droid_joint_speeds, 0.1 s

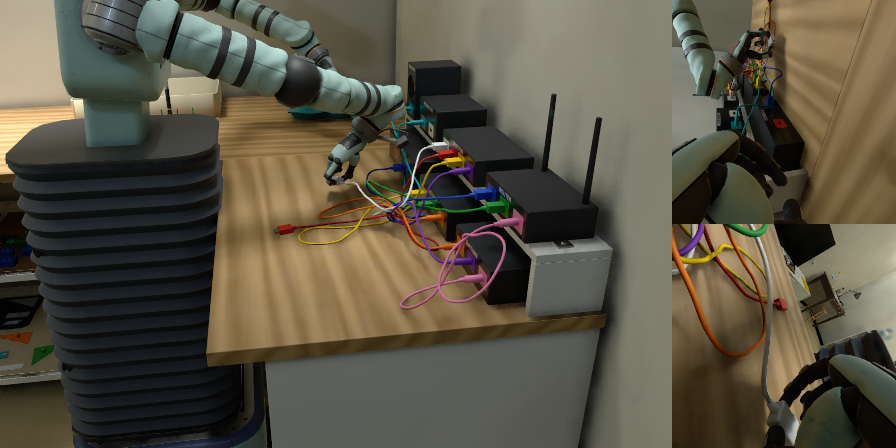R joints 72 10 -74 42 153 -143 -114, 426 -50 27, -23 19 -96, -84 -54 10, 8, tips 13 24 91, 17 53 93, 5 38 53. L joints 39 84 -55 100 131 -27 -96, 509 347 118, 61 5 -79, -9 100 0, 8, tips 14 -25 90, 15 -54 92, 6 -37 62. Torso joints 266. Base. Camera 258 -1318 531, 12 90 -43, 99 -14 -2

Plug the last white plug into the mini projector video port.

[0.19, 0.39, 0.01, 0.55, 0.44, 0.13, 0.56, 1.00, 0.000, 0.000, 0.000, 0.000, 0.000, 0.000, 0.000, 0.000, 0.000, 0.01, 0.00, -0.01, 0.00, -0.01, 0.00, 0.01, 0.91, 0.000, 0.000, 0.000, 0.000, 0.000, 0.000, 0.000, 0.000, 0.000, 0.000, 0.000, 0.000, 0.00]
